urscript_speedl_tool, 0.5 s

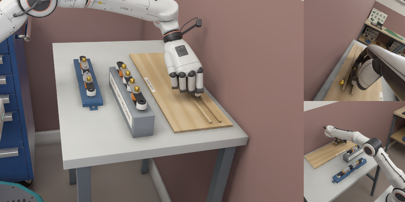R 184 534 965, 22 97 3, 28 -3 -96, 0, tips 24 50 155, 26 81 157, 9 62 92, -14 58 82, -30 58 74. Base. Camera 1392, 4 51 86, 100 -8 0

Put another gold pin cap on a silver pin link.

speedl(in_tool([-0.051, -0.023, -0.101, 0.02, 0.00, -0.07]), a=5)
rq_move(255)
set_thumb([0.000, 0.000, 0.000])
set_index([0.000, 0.000, 0.000])
set_middle([0.000, 0.002, -0.002])
set_ring([-0.001, 0.003, -0.003])
set_little([0.000, 0.000, 0.000])
set_base([0.000, 0.000, 0.000])
